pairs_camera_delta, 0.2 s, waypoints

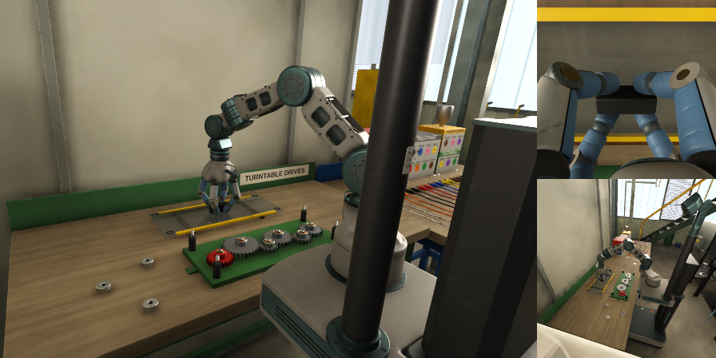R -160 90 1058, -6 95 30, -98 -11 14, 27, tips 0 -23 156, 23 0 156, 0 23 156, -23 0 156. Base. Camera 443, 6 -95 -30

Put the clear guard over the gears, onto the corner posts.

position x=+1 y=-21 z=-6 rotation rx=+0.2 ry=+0.0 rz=-0.1 grip=-15 thumb thumb_x=+0 thumb_y=+17 thumb_z=-9 index index_x=-27 index_y=+0 index_z=-15 middle middle_x=+0 middle_y=-27 middle_z=-15 ring ring_x=+26 ring_y=+0 ring_z=-14 | base forward=+0 left=+0 turn_left=+0.0
